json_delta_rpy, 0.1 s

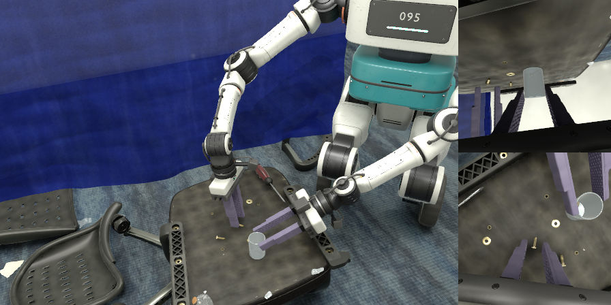R 500 -337 329, -1 17 -98, 100 4 0, 32. L 569 -233 358, 55 -70 -45, 79 62 0, 45. Camera 1304 69 1220, -72 -38 -59, -43 90 -4

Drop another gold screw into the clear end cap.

{"right": {"position": {"x": 0.0, "y": 0.0, "z": -4.6}}, "left": {"grip": 0.33}}
